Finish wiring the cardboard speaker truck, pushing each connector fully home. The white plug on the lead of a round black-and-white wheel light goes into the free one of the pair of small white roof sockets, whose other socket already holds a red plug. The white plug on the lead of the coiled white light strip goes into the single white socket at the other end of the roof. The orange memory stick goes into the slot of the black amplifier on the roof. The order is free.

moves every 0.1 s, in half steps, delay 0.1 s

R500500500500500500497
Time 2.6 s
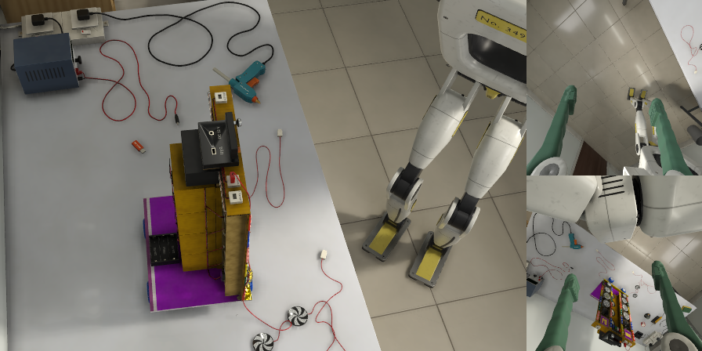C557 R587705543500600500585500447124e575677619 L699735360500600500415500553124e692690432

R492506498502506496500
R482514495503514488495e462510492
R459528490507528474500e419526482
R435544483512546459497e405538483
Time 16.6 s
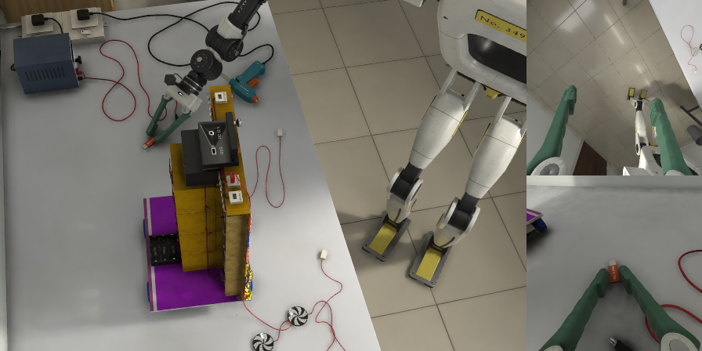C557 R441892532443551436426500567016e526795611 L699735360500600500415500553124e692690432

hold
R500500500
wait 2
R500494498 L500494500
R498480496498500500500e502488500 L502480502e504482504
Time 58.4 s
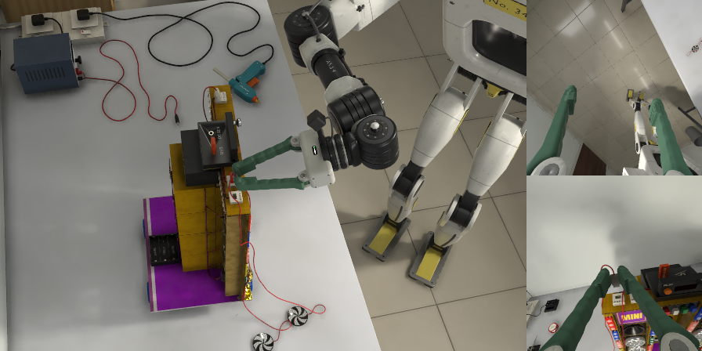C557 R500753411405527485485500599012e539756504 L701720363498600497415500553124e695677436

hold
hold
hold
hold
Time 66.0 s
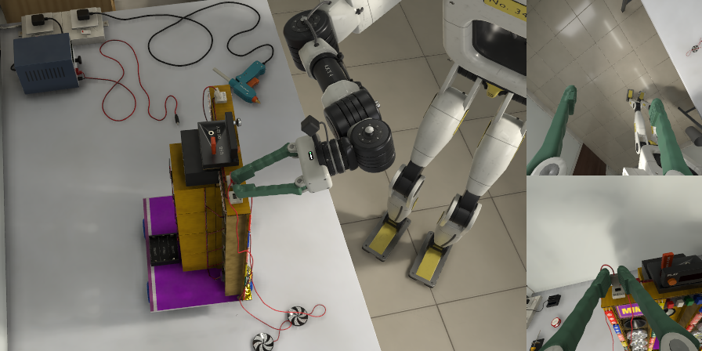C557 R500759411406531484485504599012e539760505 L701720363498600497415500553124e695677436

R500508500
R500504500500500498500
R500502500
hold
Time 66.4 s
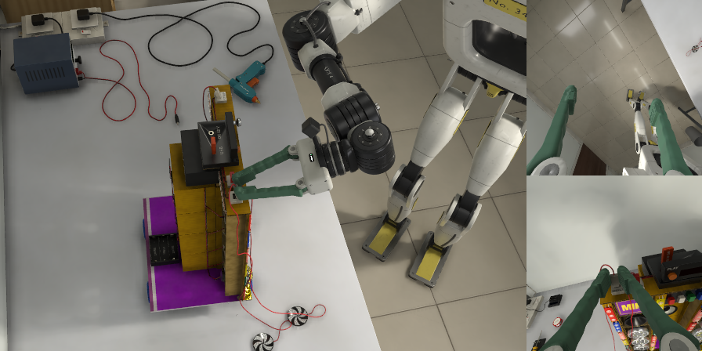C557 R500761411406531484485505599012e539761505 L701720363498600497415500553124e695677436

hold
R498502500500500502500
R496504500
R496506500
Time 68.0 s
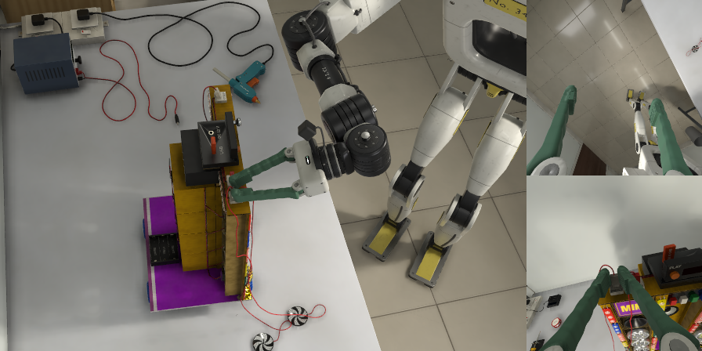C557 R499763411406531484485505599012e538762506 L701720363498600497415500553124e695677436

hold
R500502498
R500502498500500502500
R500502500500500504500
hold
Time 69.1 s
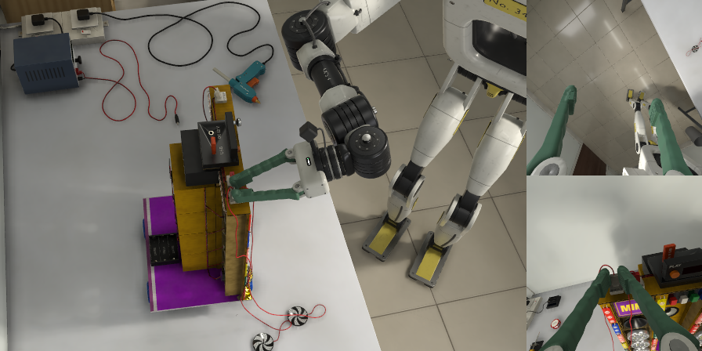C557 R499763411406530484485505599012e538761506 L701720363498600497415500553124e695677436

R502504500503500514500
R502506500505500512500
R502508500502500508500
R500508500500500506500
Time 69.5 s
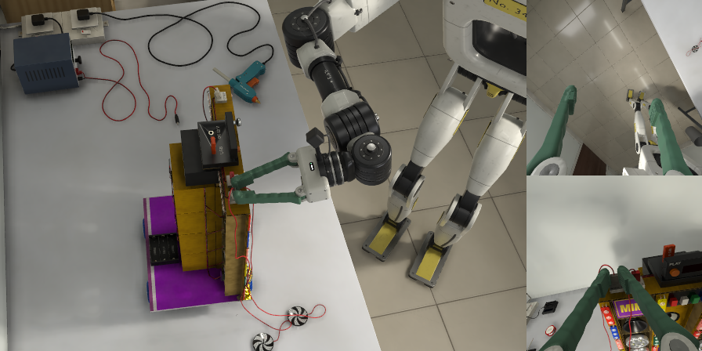C557 R500764411403521485484501599012e538759506 L701720363498600497415500553124e695677436

R500510500
hold
hold
hold
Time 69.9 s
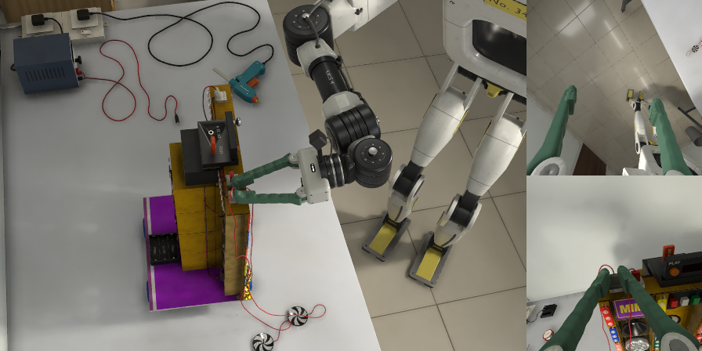C557 R500764411403518485484501599012e537758506 L701720363498600497415500553124e695677436

R500504498
R500498498
hold
hold
hold
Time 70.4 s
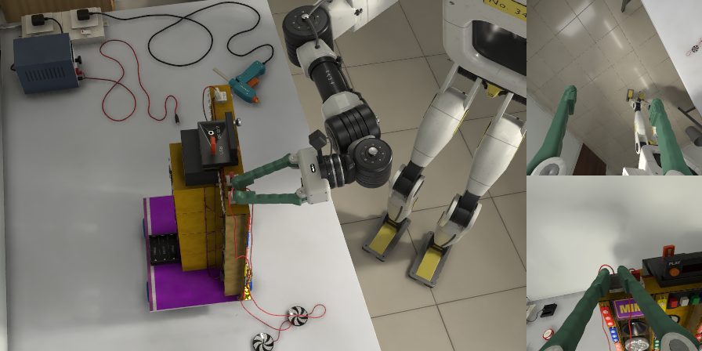C557 R500764411403518485484501599012e537758506 L701720363498600497415500553124e695677436

hold
hold
hold
hold
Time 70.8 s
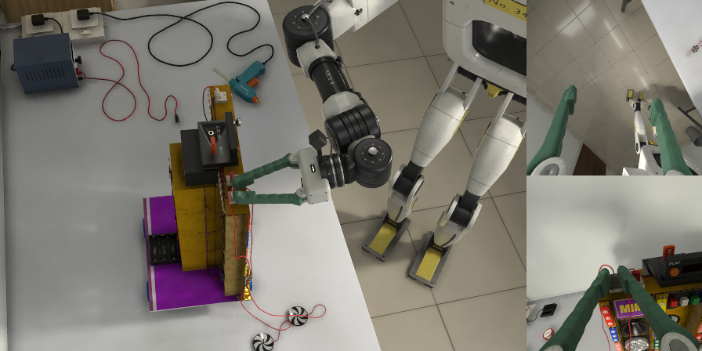C557 R500764411403518485484501599012e537758506 L701720363498600497415500553124e695677436

hold
R500500500
R500500500500500500510
R502504500502500500507
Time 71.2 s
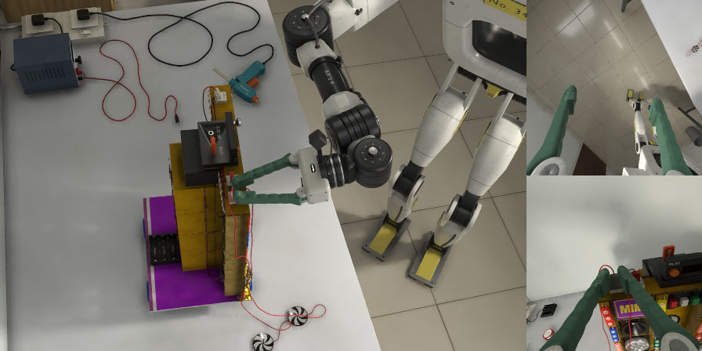C557 R500763411403518485484501599012e537758506 L701720363498600497415500553124e695677436

hold
hold
hold
hold
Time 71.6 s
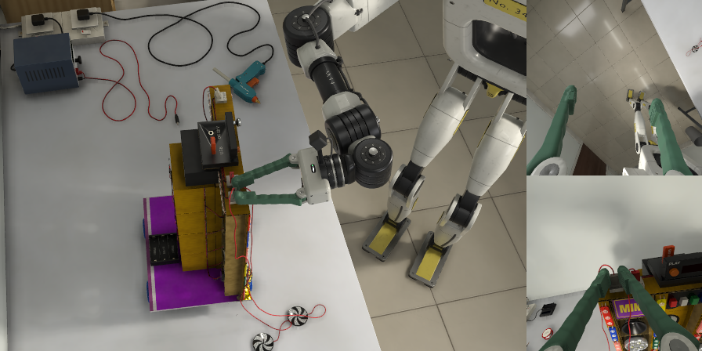C557 R500764411403518485484500599018e538758506 L701720363498600497415500553124e695677436

hold
R504500502
R510498501
R518496503
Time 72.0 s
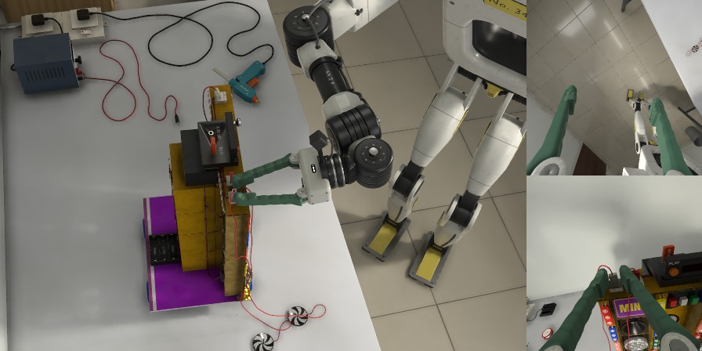C557 R500764411403518485484500599019e538758506 L701720363498600497415500553124e695677436

R526496503498498500500
R534494504500492500500
R540492506500488500500
R554492507500486500500e489500513
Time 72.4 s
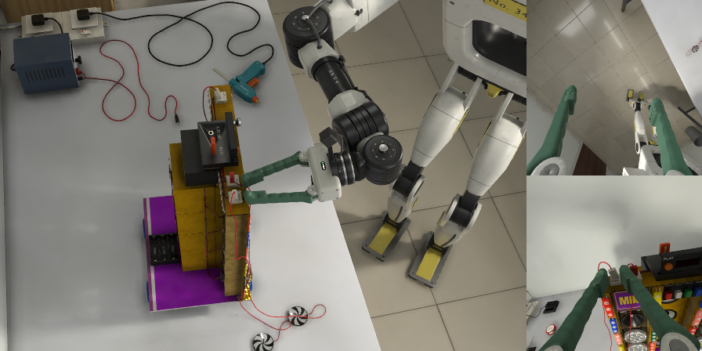C557 R506763412403518482482500598019e537759506 L701720363498600497415500553124e695677436

R571494508500484500506
R581496510500482500500
R585500510500482500521
R579502508500484500500
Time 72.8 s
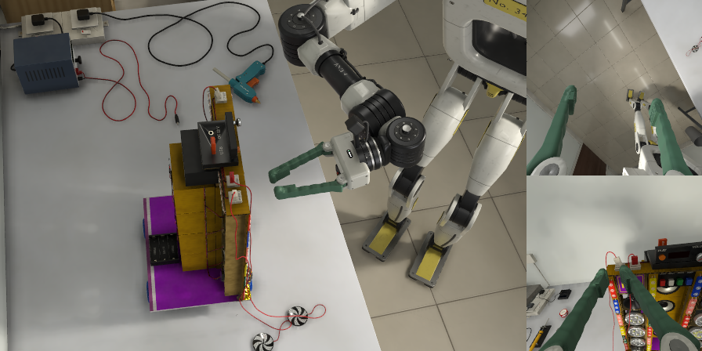C557 R520761414406518470469500595021e535760509 L701720363498600497415500553124e695677436

R566504507500488500524
R546504506500492500500
R528502503
R512500501
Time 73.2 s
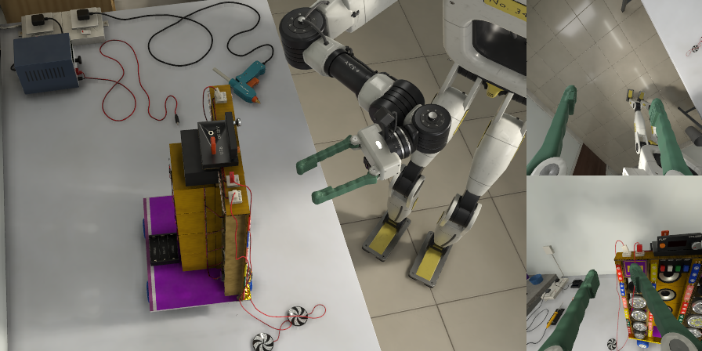C557 R534762415410518461460500592056e536762508 L701720363498600497415500553124e695677436

hold
R500500500
hold
hold
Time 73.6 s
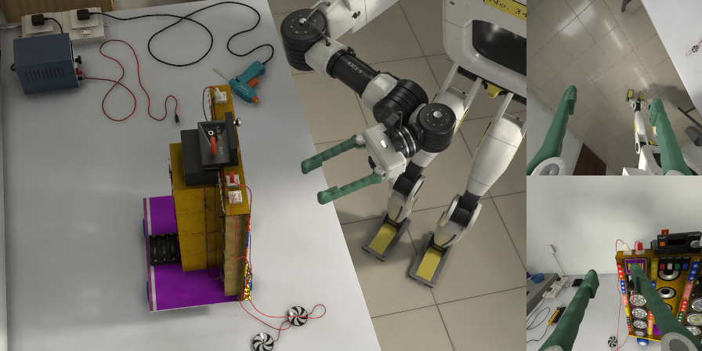C557 R536762416410518461460500592056e537762508 L701720363498600497415500553124e695677436

hold
hold
hold
hold
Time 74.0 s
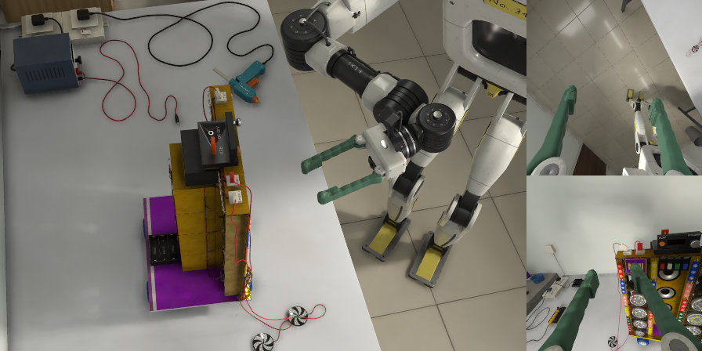C557 R536762416410518461460500592056e537762508 L701720363498600497415500553124e695677436

hold
hold
hold
hold
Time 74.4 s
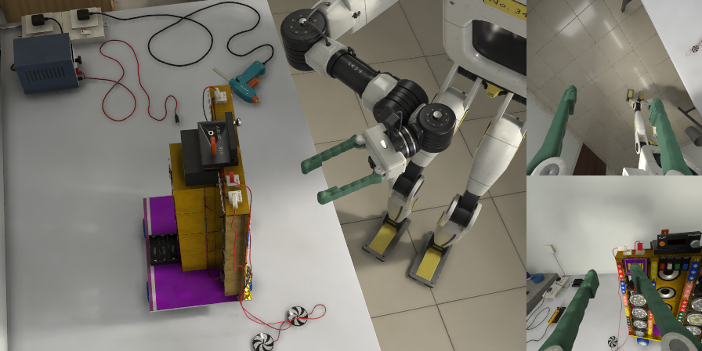C557 R536762416410518461460500592056e537762508 L701720363498600497415500553124e695677436

hold
hold
hold
hold
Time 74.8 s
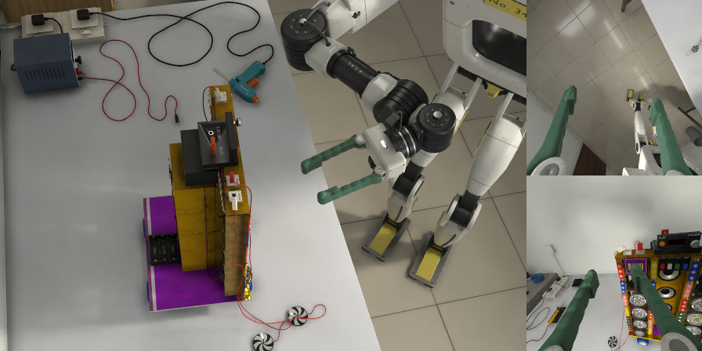C557 R536762416410518461460500592056e537762508 L701720363498600497415500553124e695677436

hold
hold
hold
hold
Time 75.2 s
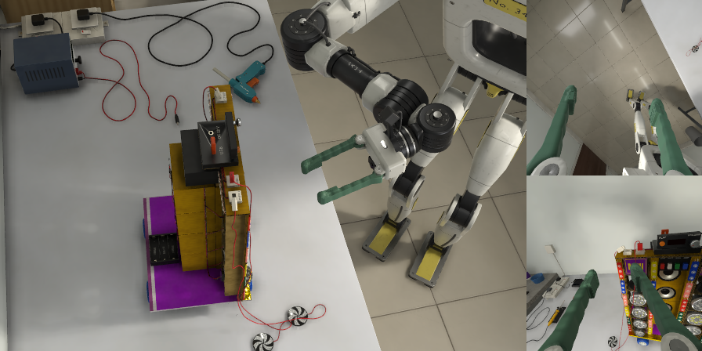C557 R536762416410518461460500592056e537762508 L701720363498600497415500553124e695677436

hold
hold
hold
hold
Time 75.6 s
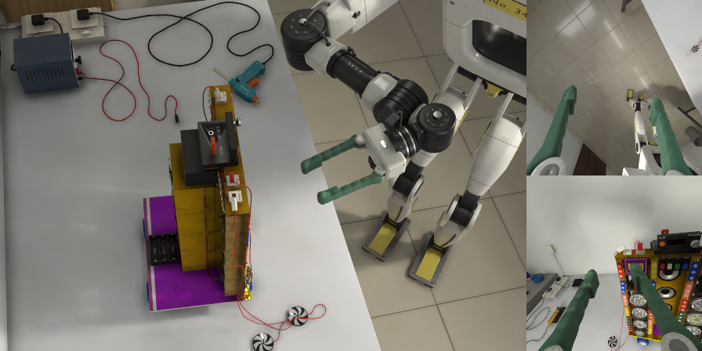C557 R536762416410518461460500592056e537762508 L701720363498600497415500553124e695677436

hold
R486500495506498502495
R467498488514498505490
R445496479522498507500
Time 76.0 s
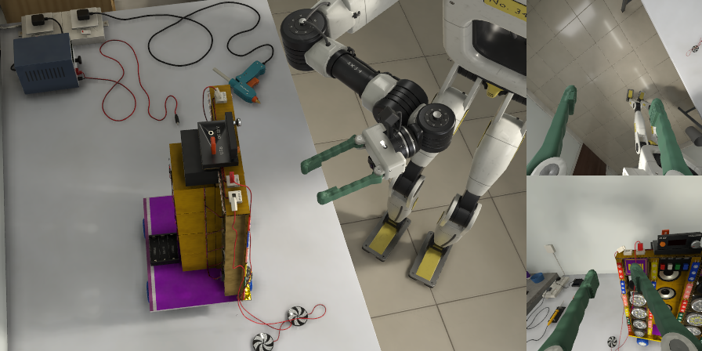C557 R535762415410519460460499591056e537763508 L701720363498600497415500553124e695677436

R431496474528496507485
R425496474528498507500
R425498476526500509495
R433500478524502507500
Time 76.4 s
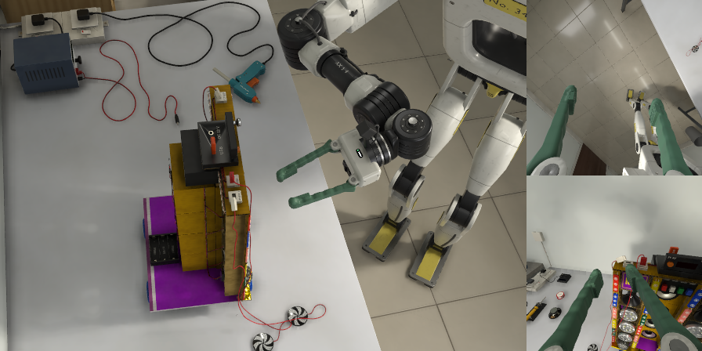C557 R521761410409521463459479589040e536763509 L701720363498600497415500553124e695677436

R443504483520504505500
R459504488512504503500
R476502493508502504500
R490500499
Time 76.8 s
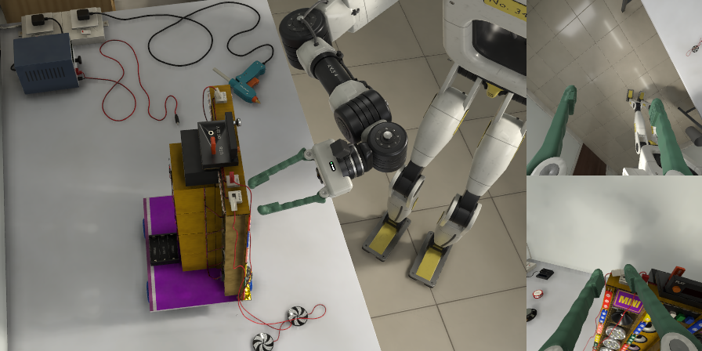C557 R509762406408523470463465586035e537761508 L701720363498600497415500553124e695677436

hold
hold
R500500500
R496502498
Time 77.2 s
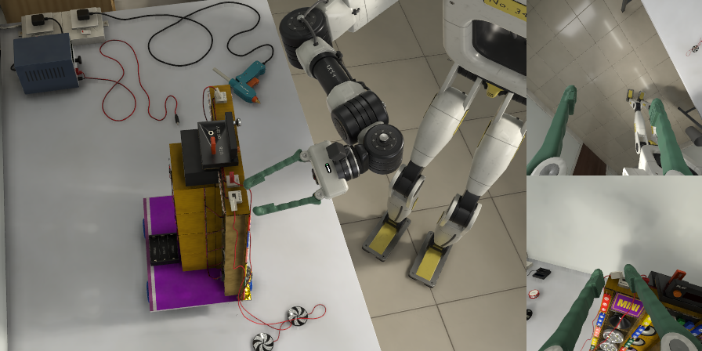C557 R507762406407522470463463585035e537761508 L701720363498600497415500553124e695677436

R486502497500506500500
R474504495500510500500
R466506492498512500500
R462510492498510500500
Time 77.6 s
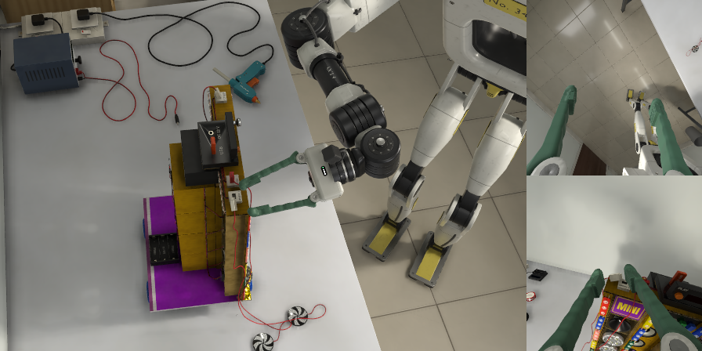C557 R504762406406522474467463587035e538760506 L701720363498600497415500553124e695677436

R470506494500506500500
R480504495
R490502497
hold
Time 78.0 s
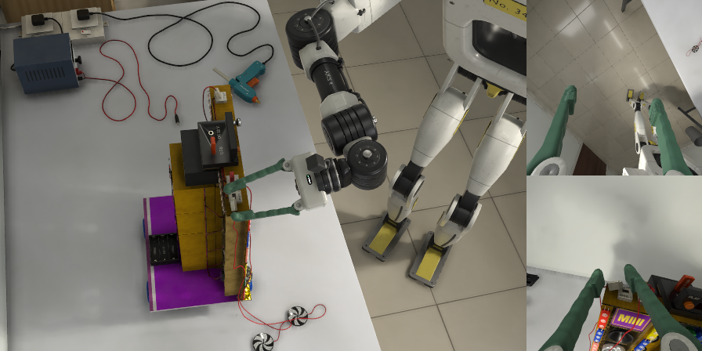C557 R498763404405522479472463589035e540758504 L701720363498600497415500553124e695677436

hold
R500500500500500500465
hold
hold
